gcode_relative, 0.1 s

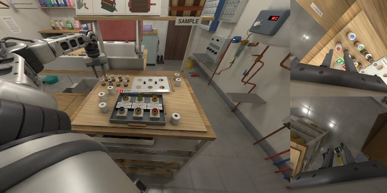R 405 -276 145, 0 0 -100, -24 -97 0, 32. L 372 616 94, 0 0 -100, 93 -38 0, 35. Base. Head 38 41. Camera 107 52 398, 59 46 -66, 61 -79 0

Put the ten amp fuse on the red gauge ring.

T2 G91 G1 X0.1 Y1.4 Z-2.0
